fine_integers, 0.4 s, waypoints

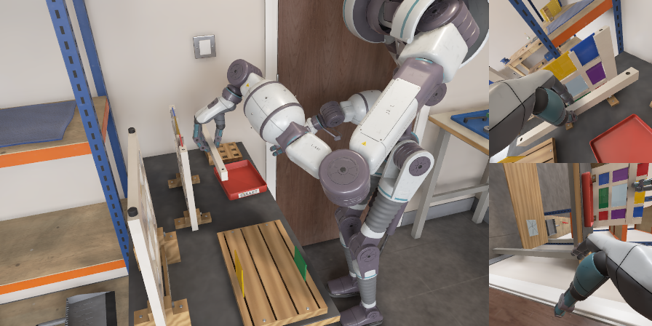R 300 -269 -19, 37 -63 -69, 86 52 -1, 119, tips 21 -14 152, 30 130 154, 6 130 154. L 633 49 204, 0 -1 -100, -99 -14 0, 13, tips 21 -45 155, 30 -78 156, 5 -78 157. Base. Camera 643 1110 774, -9 -85 -53, -99 13 -4
29965,-26864,-1938,11668,20820,-5203,11900,2137,-1365,15189,2991,12969,15356,576,13034,15448,63334,4912,20383,23628,-20589,111,1279,2121,-4472,15475,3006,-7811,15572,482,-7771,15653,0,0,0

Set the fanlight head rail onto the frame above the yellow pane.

29943,-26873,-1968,11671,20831,-5202,11900,2124,-1353,15192,2996,12954,15362,572,13022,15453,67587,4803,29405,23609,-20583,5,32,2266,-7392,14423,2989,-6355,15161,583,-6357,15104,-2,2,-1
